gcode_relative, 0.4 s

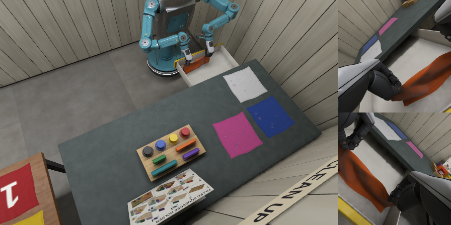R 543 -122 790, -6 1 -100, 100 0 -6, 0, tips 11 46 119, 20 38 121, 4 53 123. L 565 60 805, -6 0 -100, -100 0 6, 0, tips 15 -35 123, 21 -47 125, 5 -43 124. Base. Camera 1341 -802 2016, -34 24 -91, 48 88 6

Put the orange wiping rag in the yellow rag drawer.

T1 G91 G1 X14.1 Y0.2 Z-11.8
T2 G91 G1 X17.0 Y-0.2 Z-14.3
